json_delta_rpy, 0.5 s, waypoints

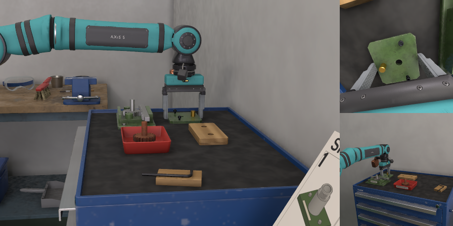R 862 -78 974, 0 0 -100, -99 11 0, 96. Camera 494 -1310 1277, 25 94 -23, 97 -25 1

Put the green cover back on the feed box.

{"arm": {"position": {"x": -0.5, "y": -0.1, "z": 37.5}, "rotation": {"roll": 0.0, "pitch": -0.2, "yaw": 0.0}, "grip": 0.78}}
